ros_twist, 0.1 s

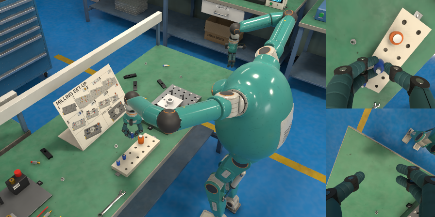R 288 -398 159, 1 0 -100, -54 84 0, 56, tips 0 -37 145, 12 35 147, -12 35 146. L 406 442 128, 4 2 -100, -87 -49 -4, 7, tips 0 13 145, 12 -12 147, -12 -11 146. Base. Camera -370 1297 1311, 43 -62 -66, -82 -58 1

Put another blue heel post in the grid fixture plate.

right_twist: {linear: {x: 0.000, y: 0.000, z: 0.000}, angular: {x: 0.00, y: 0.00, z: 0.00}}
right_gripper: {position: 0.056}
right_thumb: {thumb_x: 0.000, thumb_y: 0.000, thumb_z: 0.000}
right_index: {index_x: 0.000, index_y: 0.000, index_z: 0.000}
right_middle: {middle_x: 0.000, middle_y: 0.000, middle_z: 0.000}
left_twist: {linear: {x: 0.059, y: -0.229, z: 0.012}, angular: {x: 0.00, y: -0.01, z: 0.04}}
left_gripper: {position: 0.000}
left_thumb: {thumb_x: 0.000, thumb_y: 0.000, thumb_z: 0.000}
left_index: {index_x: 0.000, index_y: 0.000, index_z: 0.000}
left_middle: {middle_x: 0.000, middle_y: 0.000, middle_z: 0.000}
cmd_vel: {linear: {x: 0.000, y: 0.000}, angular: {z: 0.00}}
